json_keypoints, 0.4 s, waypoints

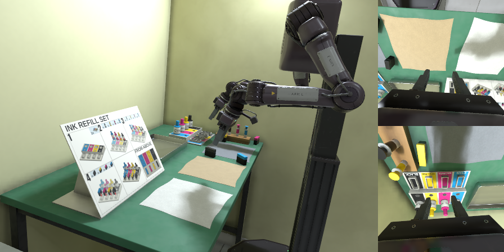R 470 -258 153, 47 0 -88, -1 100 0, 48. L 319 253 171, 34 -3 -94, 8 100 0, 55. Base. Camera 106 1344 499, 29 -93 -25, -94 -32 9
{"right": {"points": [413.6, -258.3, 258.6, 470.2, -292.6, 152.9, 469.8, -224.3, 152.6]}, "left": {"points": [277.4, 256.2, 283.4, 321.7, 289.7, 170.6, 315.4, 215.4, 170.7]}, "base": [0.0, 0.0, 0.000]}

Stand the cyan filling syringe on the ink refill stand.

{"right": {"points": [403.8, -261.4, 251.6, 461.0, -296.1, 146.3, 461.4, -227.9, 146.2]}, "left": {"points": [278.7, 256.0, 283.0, 322.9, 289.5, 170.3, 316.6, 215.2, 170.4]}, "base": [0.2, 0.0, 0.000]}
